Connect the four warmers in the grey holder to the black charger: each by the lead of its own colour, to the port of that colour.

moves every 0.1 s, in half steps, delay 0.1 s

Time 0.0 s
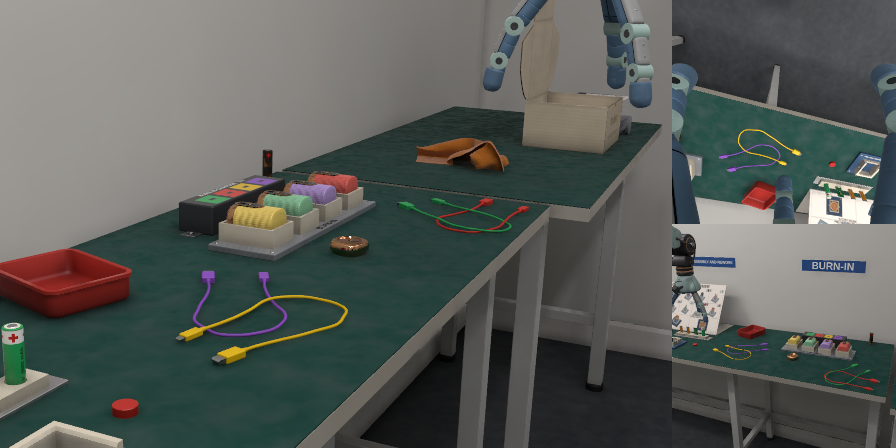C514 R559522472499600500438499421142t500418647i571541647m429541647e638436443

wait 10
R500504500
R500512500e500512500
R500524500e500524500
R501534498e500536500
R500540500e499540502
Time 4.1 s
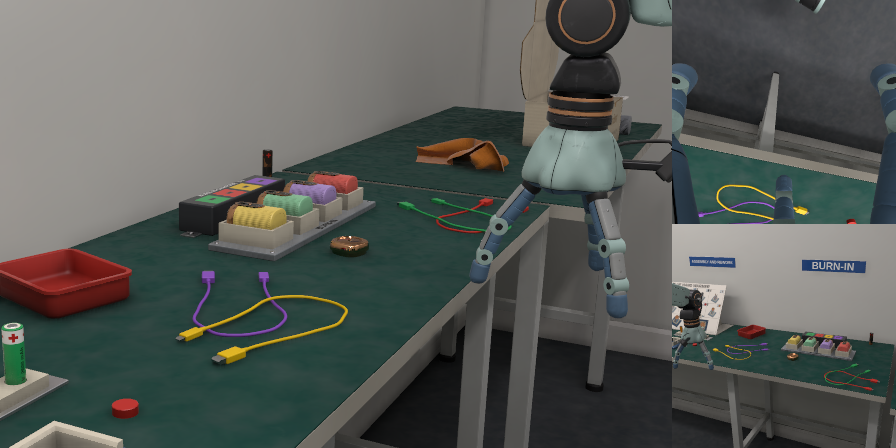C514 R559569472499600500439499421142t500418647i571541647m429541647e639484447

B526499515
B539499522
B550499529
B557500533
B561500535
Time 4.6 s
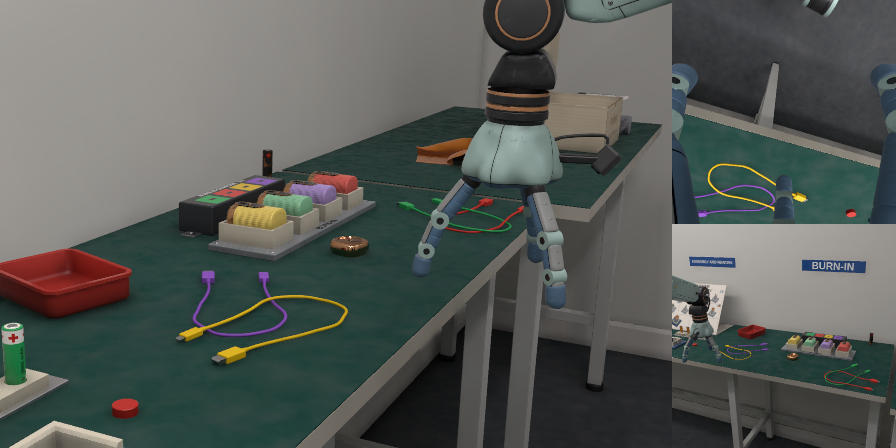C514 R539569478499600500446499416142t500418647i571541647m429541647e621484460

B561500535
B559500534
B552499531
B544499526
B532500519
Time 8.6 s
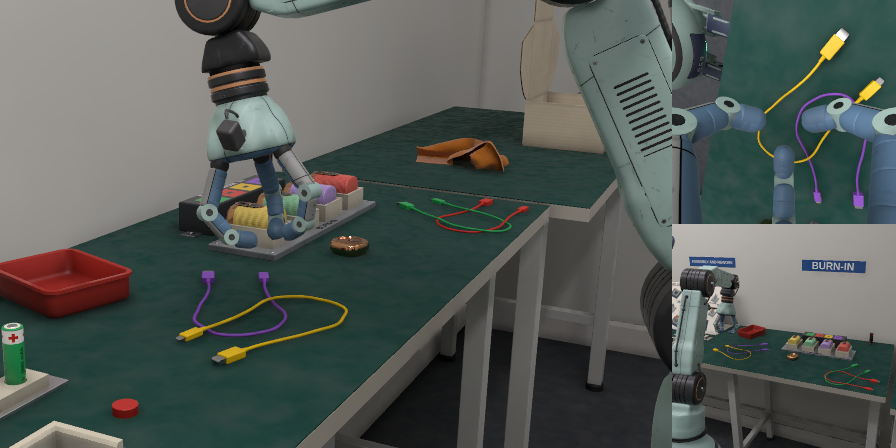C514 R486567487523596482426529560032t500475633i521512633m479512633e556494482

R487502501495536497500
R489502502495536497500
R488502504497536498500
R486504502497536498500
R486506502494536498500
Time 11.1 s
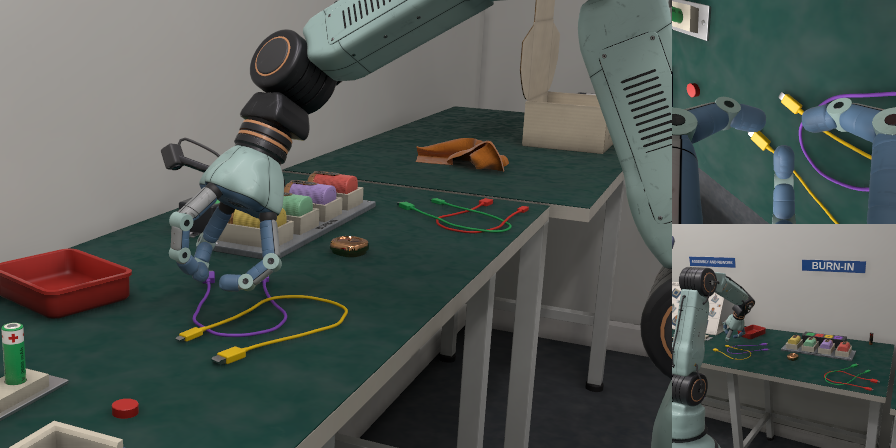C514 R467581491462584461559554560033t500475633i521512633m479512633e562491484

R489540502
R493524503
hold
R500500500
hold
R500502500t500506500i496497500m504497500
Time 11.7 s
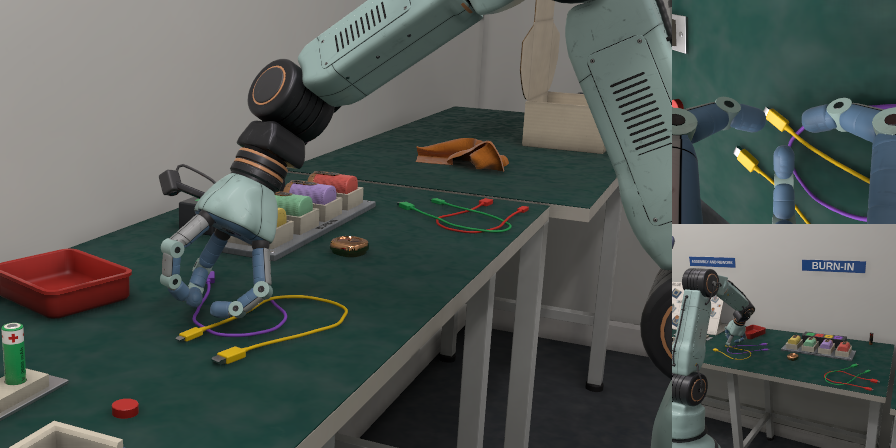C514 R465587491461584462560554559033t500475633i521512633m479512633e559492485

R502506494500502500500
R503512490500504500500i495497500m505497500
R503514490500504500500t500501499i497499498m503499498
R503514490500504500500t500507495i488494492m512494492
R503516492500504500500t500502498i495497497m505497497
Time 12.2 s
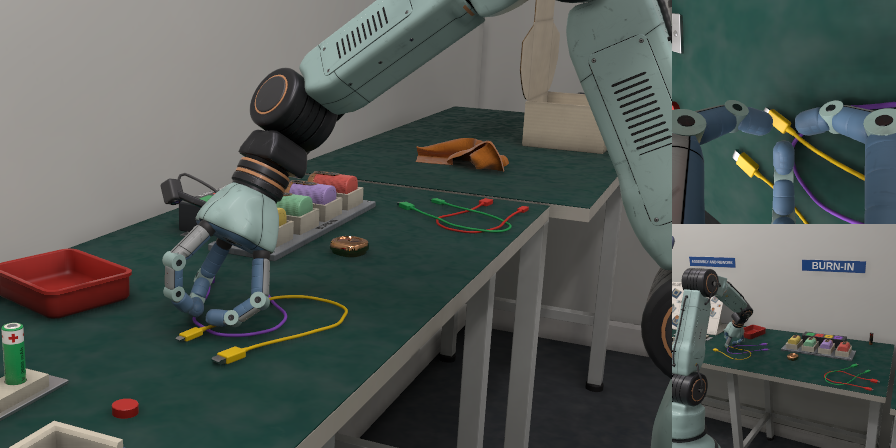C514 R466590489460584463562554557017t500482631i514508631m486508631e559492485

R502516494502504501500t500508495i488493492m512493492
R501518496t500500501i500500502m500500502
R501516498t500497503i506503505m494503505
Ri508505506m492506506
Ri509506507m491507507
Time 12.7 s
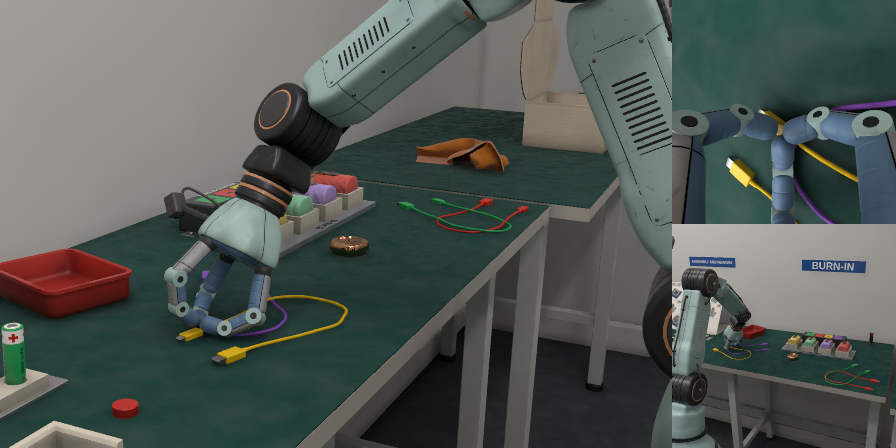C514 R466593488459584464563554556007t500484632i509504628m492503628e559492485

Ri510508506m490508507
R500508500i511508507m490508508
Ri512509507m490508507
Ri512509507m490509506
Ri513510507m490509506
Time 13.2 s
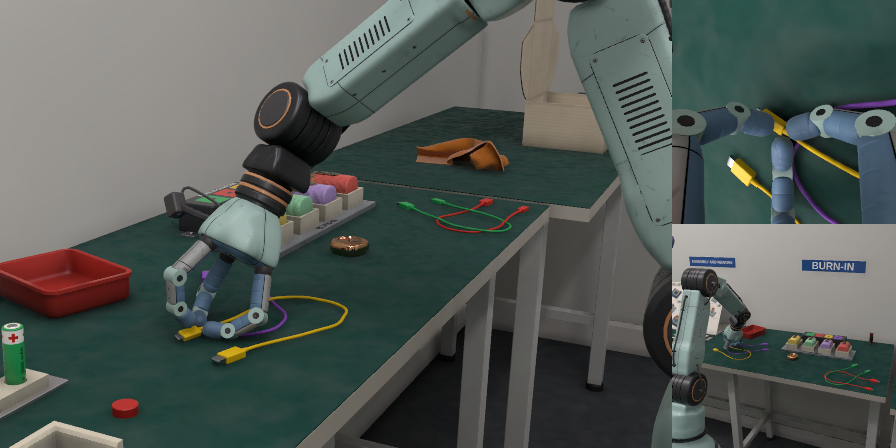C514 R466593488459584464563554556014t500483632i511506631m486506632e559492485

Rm491509505
Ri512510506m492509505
Ri512510506
Rt500505500i502503504m501503503
R499510502i498500502m503500501
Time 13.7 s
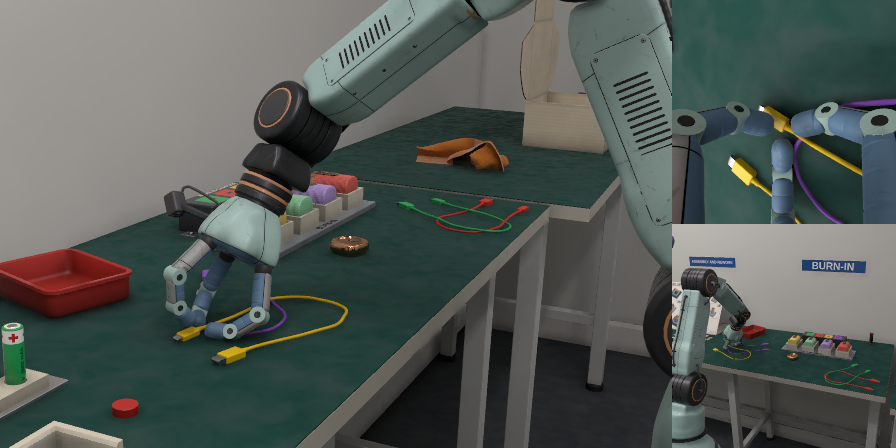C514 R466592488459584465563554556016t500483632i514507632m485507632e559492485

Rt500505500i497499501m504499500
Rt500504500i495499500m506499499
Rt500504500i495499500m506499499
Rt500504500m506500500
Rt500504500i500502500m505499500
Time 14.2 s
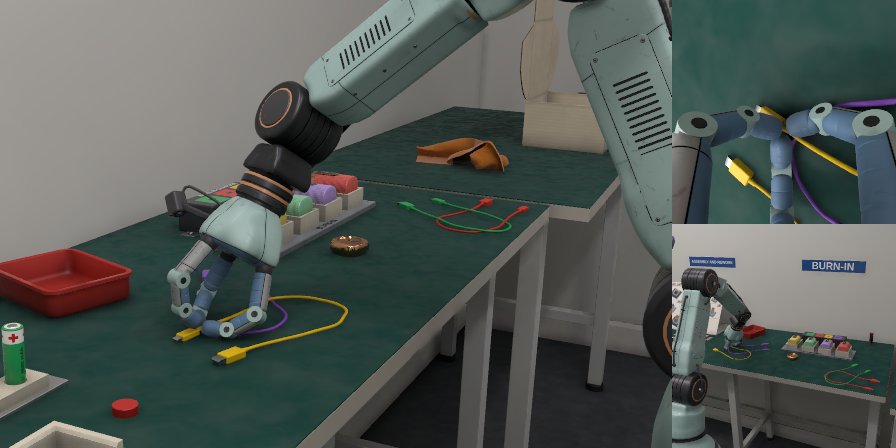C514 R466593489459584465563554556005t500491632i511504633m489504633e559492485

Rt500499500i500502500m505499500
Rm506499499
R498506496t500503498i494499497m506498496
R500502497m505499496
R501496498
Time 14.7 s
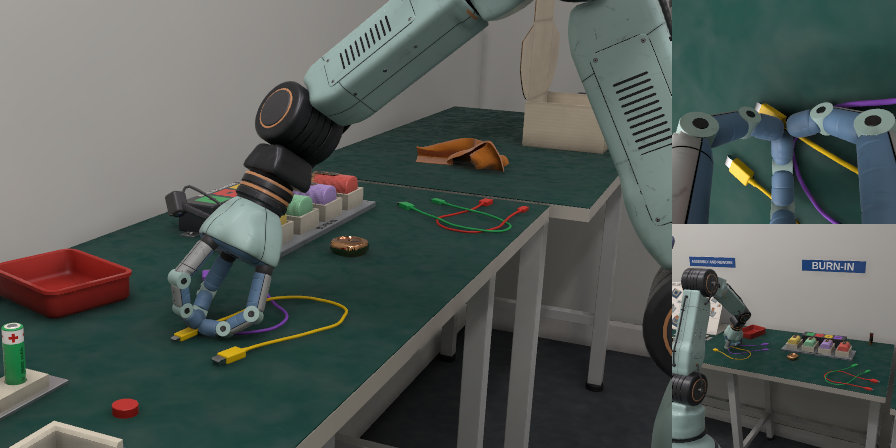C514 R466593489459584465563554556001t500493632i511504631m493503632e560492485

R503488500t500503499m504498497
R505482503t500503499i495499498m504497497
R505478506t500503501i498499502m503498501
R504474508t500503501i498499502
R504470508t500504501i497498501m504497500
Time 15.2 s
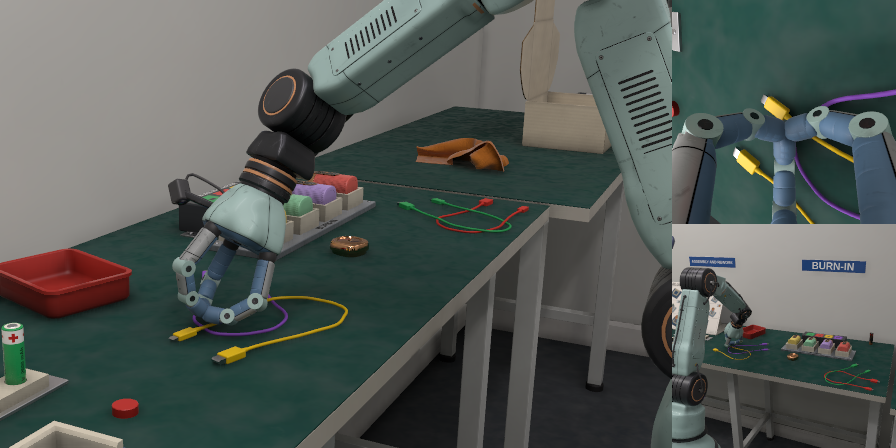C514 R467588490459584464563554556000t500494633i508504633m494504634e562491484

R504468508t500502499i496498499m503498498
R505472506t500504497i496498497m505496495
R503486502i496498497m505496496
Ri496498497m506496496
Rm505496496
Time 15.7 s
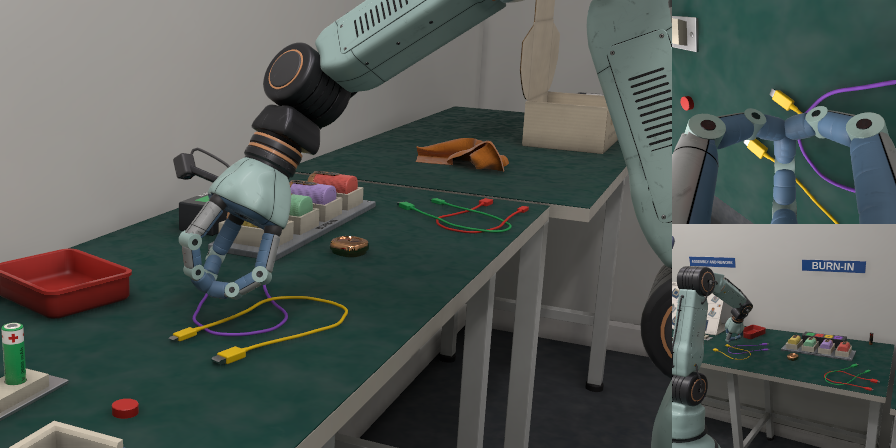C514 R468582491459584464563554556000t500494634i508504633m494504634e565490483

R500500500t500503497m505497496
R500498500
R500496500
hold
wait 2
R502490504503486495500t500501498i498499498m502499497
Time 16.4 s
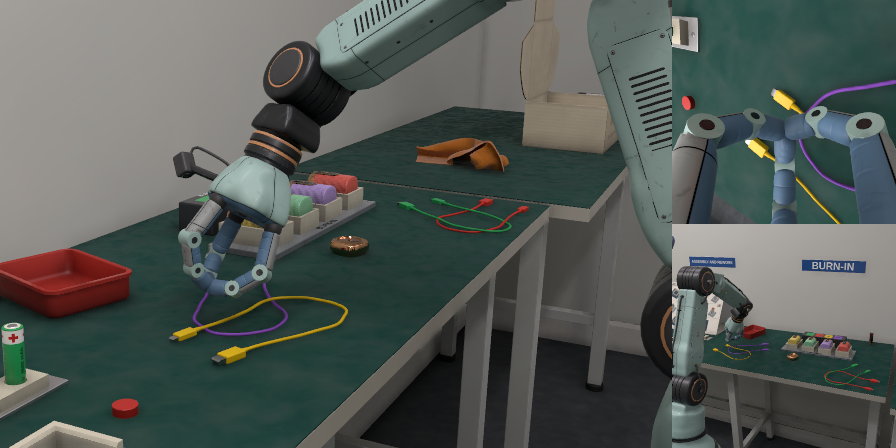C514 R468582491459584464563554556000t500494633i507504633m494504634e565490483

R503480507507472490500t500492499i504503499m495503498
R503478507510466490500t500483501i511507500m487508499
R502480504510466493500t500482500i513508500m485509499
R504480505510464493500m488507500
R504482505510464493500t500495499m494503500
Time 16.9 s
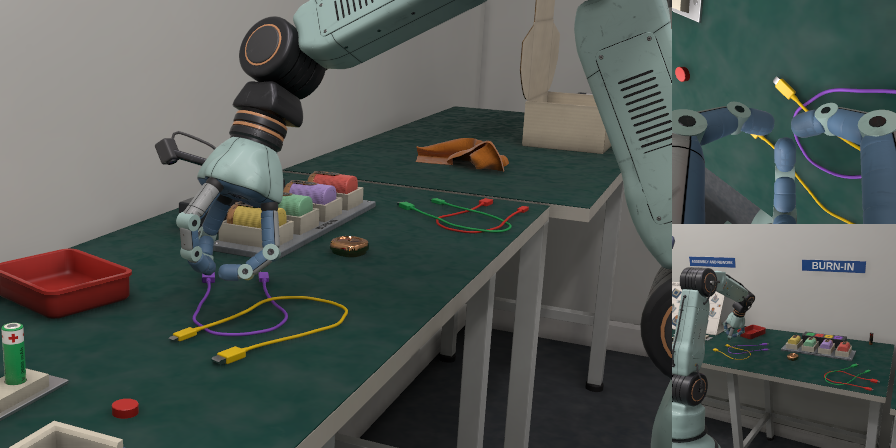C514 R470577492475589462549545575027t500477633i517510632m482511632e560492485

R504484505512464494500
R504486505512466494500
R504486508512466496500t500501500
R504488508511464498500m500499500
R506488509511464498500
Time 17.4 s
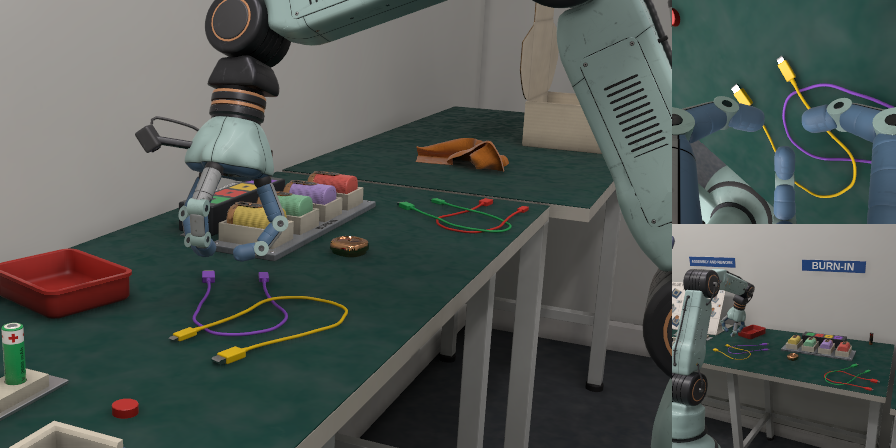C514 R471573494492594467522534591034t500475633i521512633m479513632e556494486

R506488509512464496500
R506490509511464498500
R506492509510464500500
R506494512512466501500
R506492512512464501500
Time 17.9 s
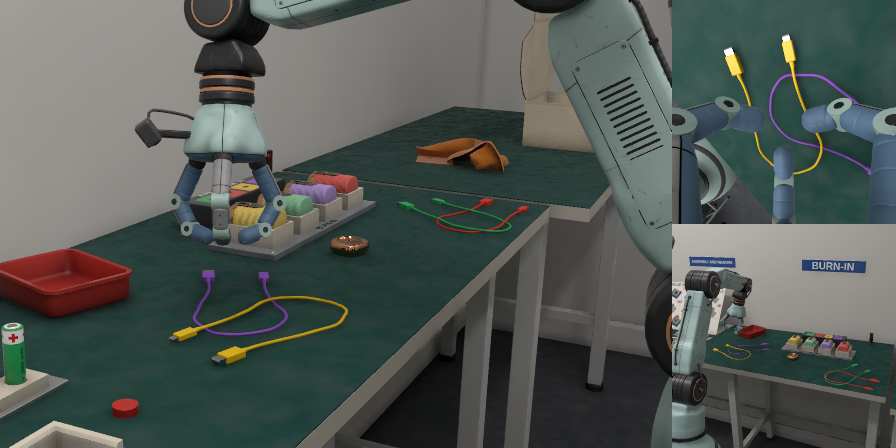C514 R473570497502597477490524597033t500475633i521512633m479512632e553495485

R506492512510464503500
R506494512509464501500
R506496512508464503500
R506496512509464504500
R508496513509464504500
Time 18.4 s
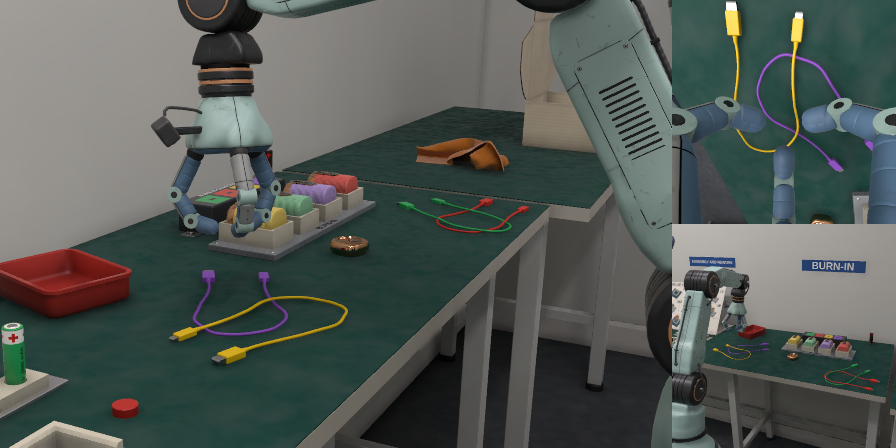C514 R475569500506599487458514589033t500475633i521512633m479512632e554494484

R508496513508464503500
R507496515507464505500
R507498515505464506500
R507498515504462505500
R506498512505462503500
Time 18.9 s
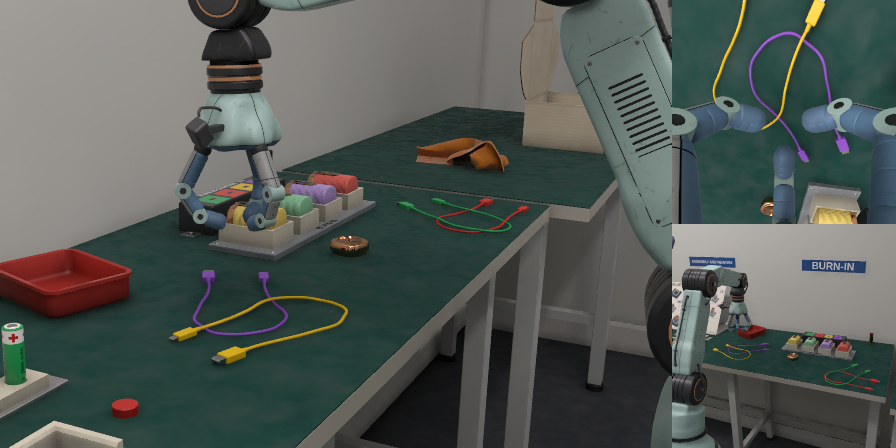C514 R477568504504600496429506570033t500475633i521512633m479512632e557493484

R505498513504464505500
R507498515504464505500
R507500515502464504500
R507500515500464503500
R506498516502464501500
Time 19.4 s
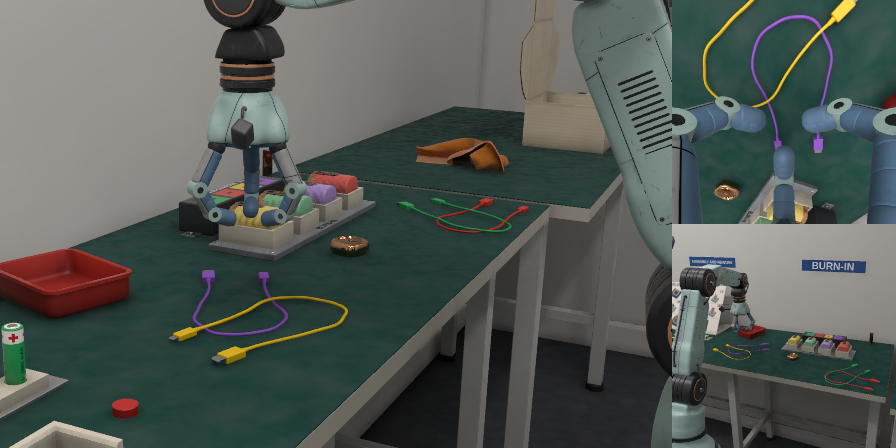C514 R479568508501600499409501541033t500475633i521512633m479512632e560492483

R504498515500462500500
R504500515500462497500
R506500516501464496500
R507500515499464494500
R505500513499462494500
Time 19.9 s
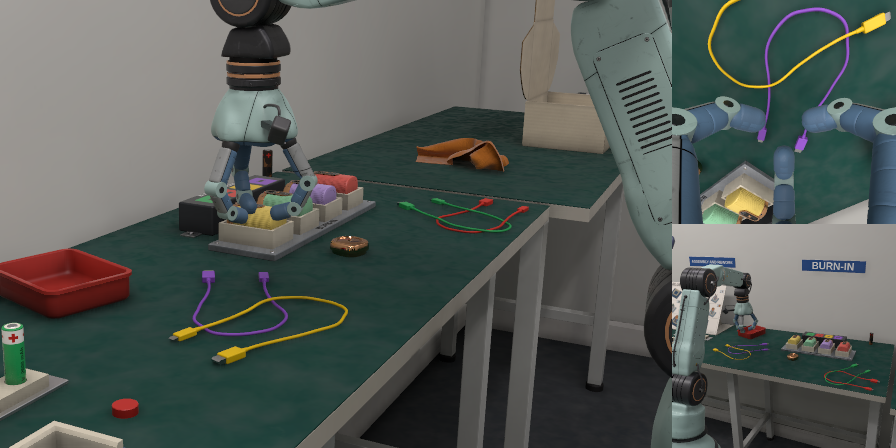C514 R480567513502600500400502507033t500475633i521512633m479512632e560492484

R504502515500464493500
R504502515500464493500
R503502517502464494500
R504502515503464492500
R502502514503464492500
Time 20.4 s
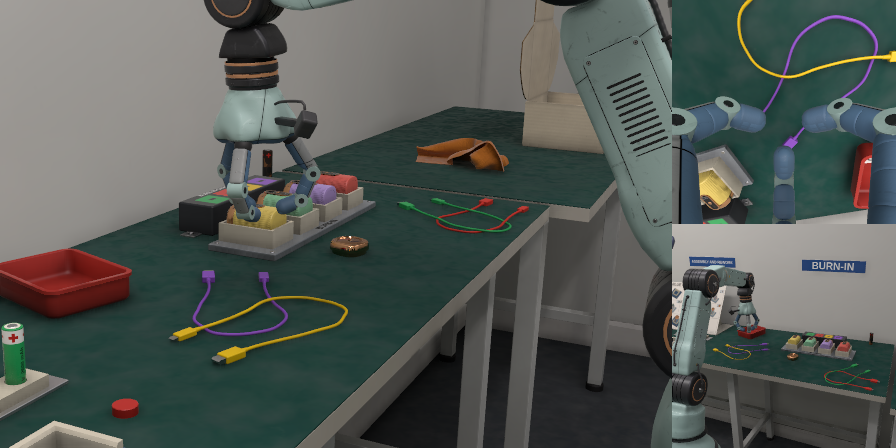C514 R482568517508600502404508473033t500475633i521512633m479512632e557493485

R502502514503464492500
R504504515504464491500
R504504515506464492500
R502504514506464492500
R504504512506464492500
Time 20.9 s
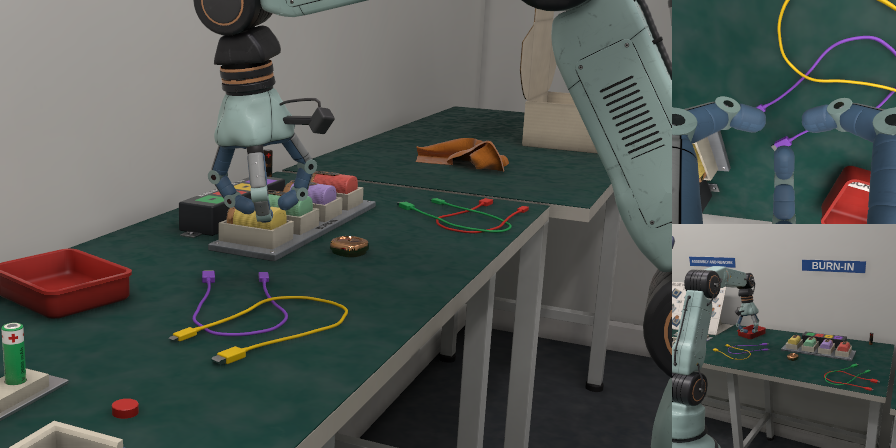C514 R483568521514599510420517442033t500475633i521512633m479512632e555494486

R504506512507464493500
R504506512507464493500
R501506513509464491500
R501508513510464493500
R502510511511464495500
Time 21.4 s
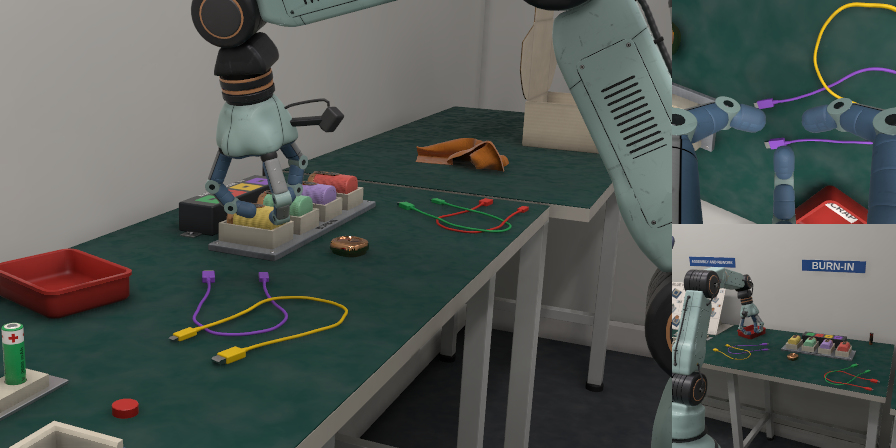C514 R483570525516596522446527421033t500475633i521512633m479512632e555494485

R502508511511466495500
R502510511511466495500
R502512511511464495500
R503512510512464496500
R503512510514464498500
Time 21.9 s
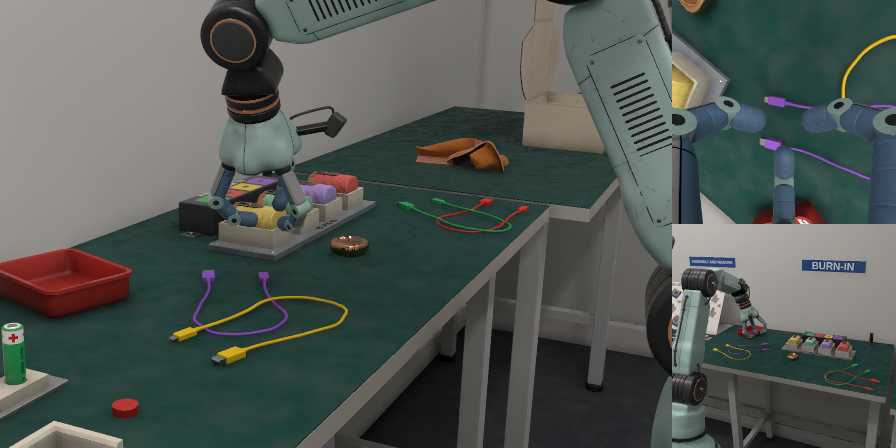C514 R484573529510593536476538411033t500475633i521512633m479512632e559492483

R501514508514466498500
R501516508513466499500
R503518510513464499500
R503520510513466502500
R503526510513470502500
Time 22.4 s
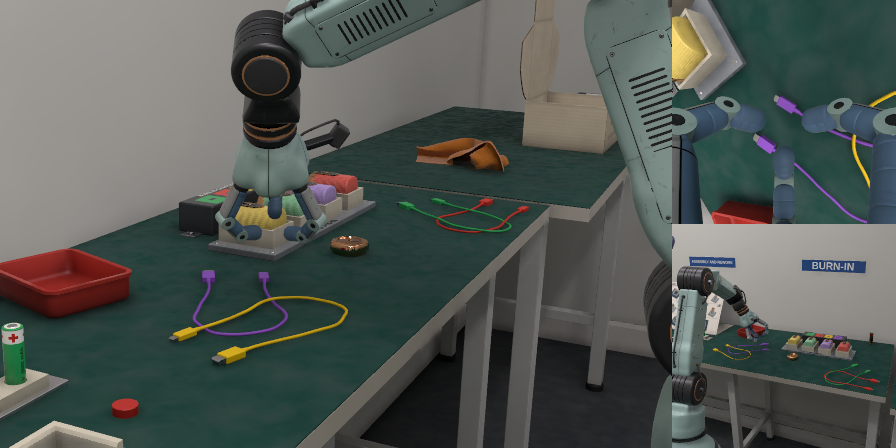C514 R484577532497587549506549413033t500475633i521512633m479512632e565490481

R503534510509476501500
R505540511504486501500
R506542512
R503526507
hold
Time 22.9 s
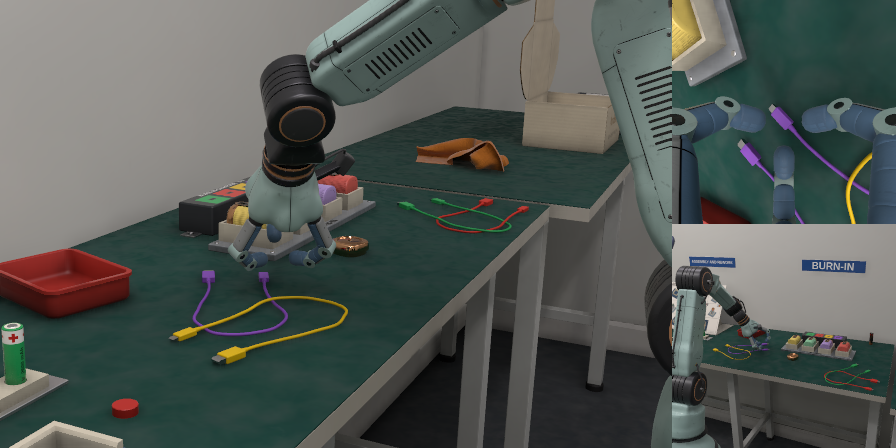C514 R485587535489584553518554418033t500475633i521512633m479512632e564490482

R500500500
hold
R499502502t500505500i496497500m504498500
R493506500500502500500
R488510499500506500500i496498500m504498500
R487514498500508500500t500503500i496498500m504498500
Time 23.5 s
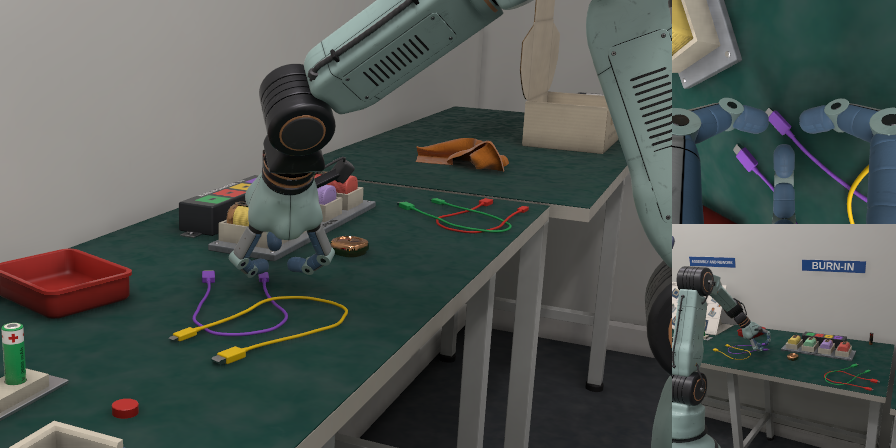C514 R484588535489584553517554418025t500480633i518510633m482511632e562491482

R487516498502508501500t500500499i497499499m502499499
R488516499502508501500t500507495i488493492m511493492
R493516500500506500500t500503498i495497497m505497497
R497518500t500509495i488493492m512493492
R497516500t500499501i502501502m499500502
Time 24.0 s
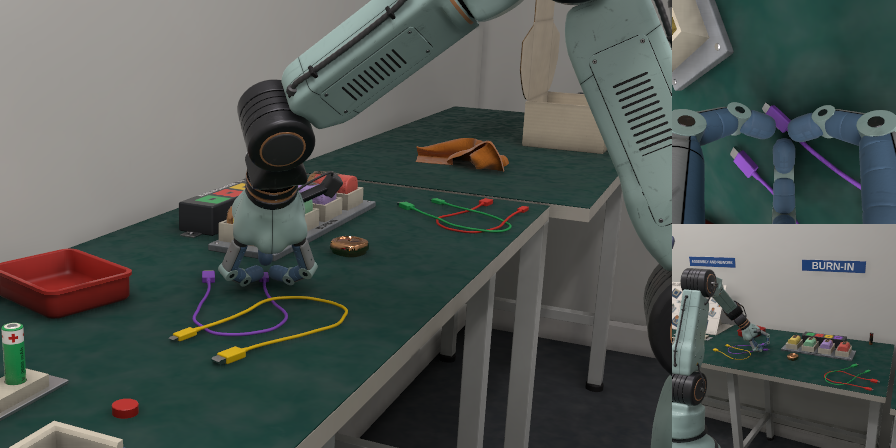C514 R481592534493584554511555417009t500485629i509505628m490506628e557493483

Rt500497503i507504505m494503505
R500506500m491506507
R502506501i508506506m491507507
Rt500499501i508506505m491507506
Rt500505501i500502504m500502504
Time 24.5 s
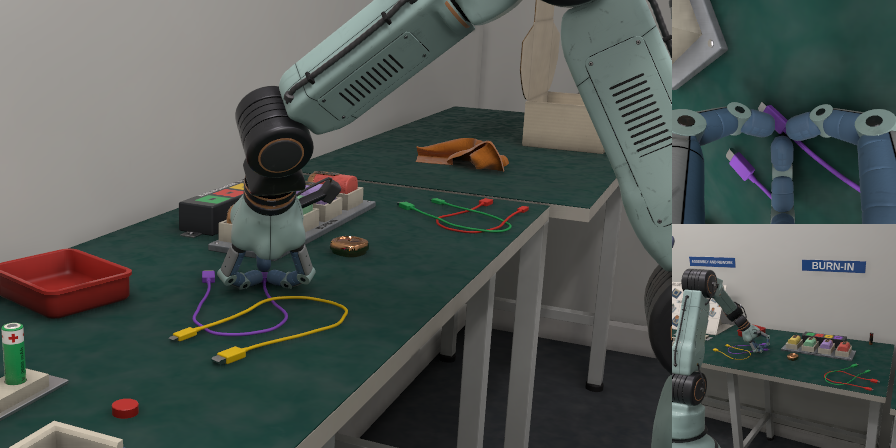C514 R481593534492584554511554417012t500483632i512505630m488505630e556493483

Ri498500502m502501502
R500508500t500505500i497500501m503500501
Rt500505500i495499500m505500500
Rt500505500i495500500m505500500
Rt500505500i495500500m505500500
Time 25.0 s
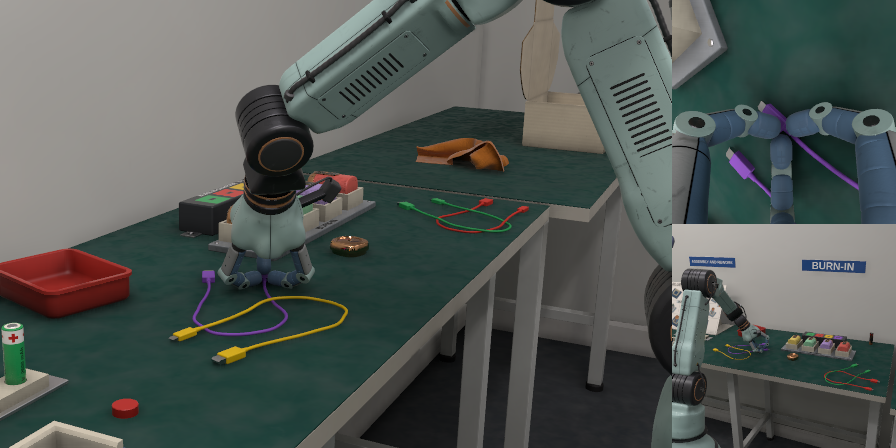C514 R481593534492584554511554417005t500490633i510503632m490503632e556493483

Ri495499500m505500500
Rt500503497i494499496m506499496
hold
hold
R500508503
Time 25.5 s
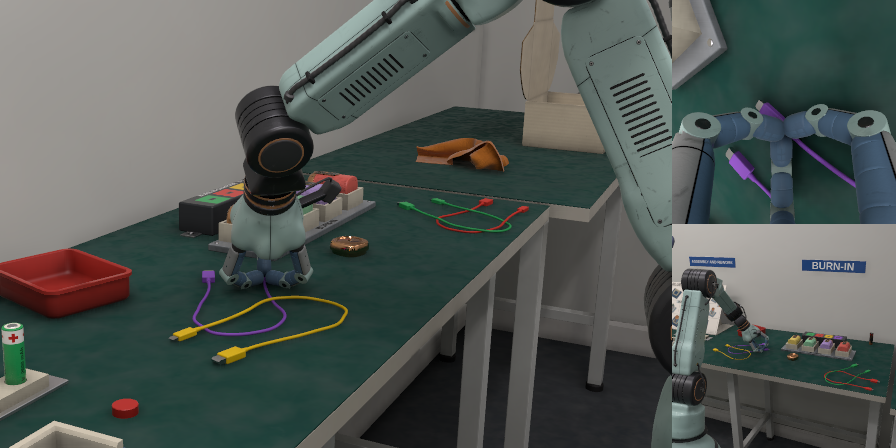C514 R481593534492584554511554417002t500492631i509503632m491502632e556493483

hold
Rt500504498i493498496m507499496
hold
Rt500505497i492498494m508498495
R500504503
R502500501t500505497i490497493m509497494
R501494498m510497493
R502486497t500505496i489496492m511496492
R501480496t500506496
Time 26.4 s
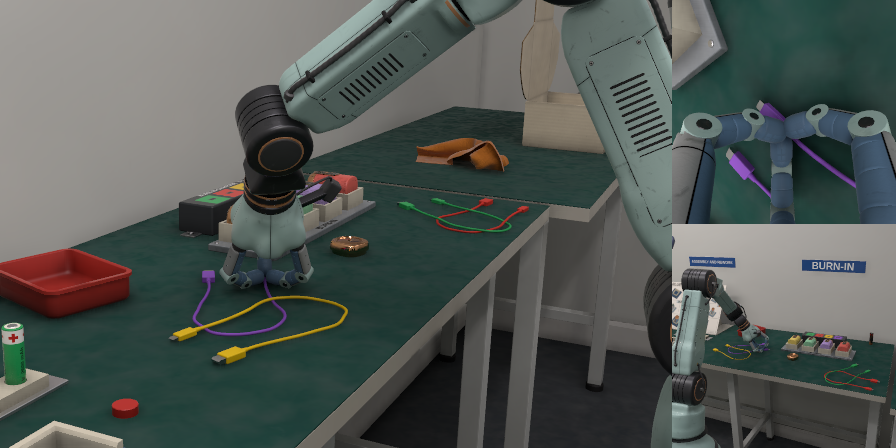C514 R481592534493584554511554417000t500494631i508504632m491503632e557493483

R500478493t500507496i488494491m512495492
R500474493t500507495i487494490m512494491
R500470493t500508495m513494490
R501470491t500508494i486493488m514493489
R501472491
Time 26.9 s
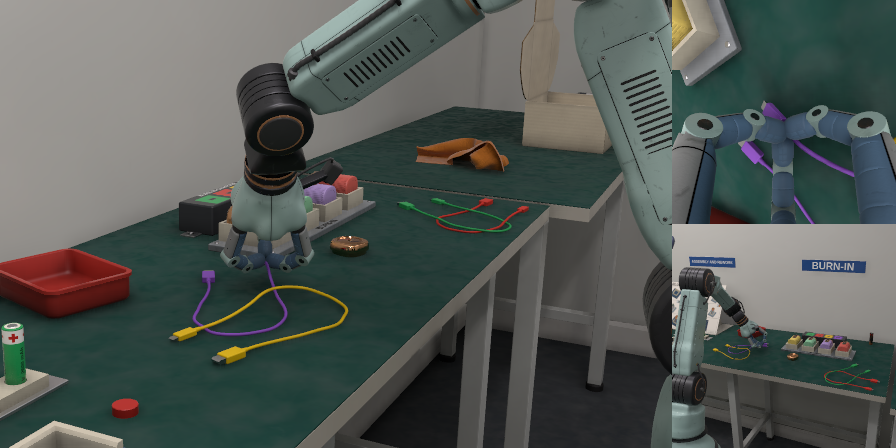C514 R481585532492584554511555417000t500494631i508504632m492504632e561491482

R499482494t500509493i484492487m515492488
hold
R500500500t500510493i483491486m516492487
Rt500511492i482491485m517491486
R502496501500502500500i482490484m518491485
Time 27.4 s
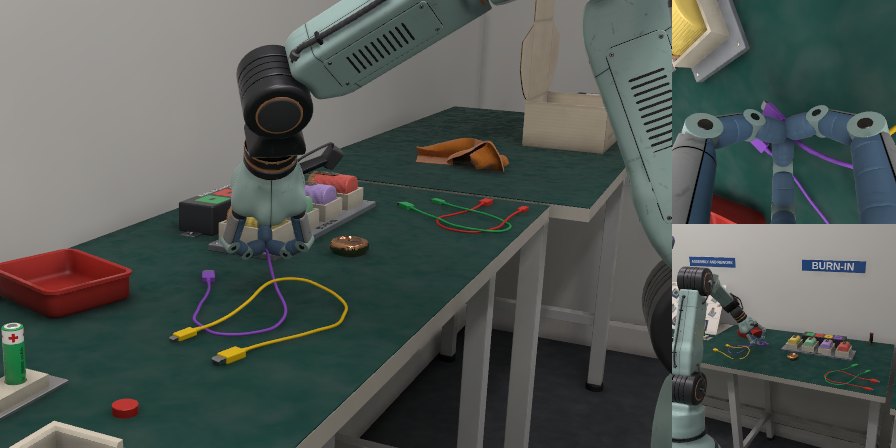C514 R482582531493584554511555417000t500494631i508504633m492503632e562491482

R505476506497506500500t500512491i481490483m519490484
R512454511494512498500t500513490i480490482m519490483
R522446518488520496500i480489481m520490482
R528450527484528498500t500514489i479489480m520489481
R536460533483532500500t500514488i478488479m521489480
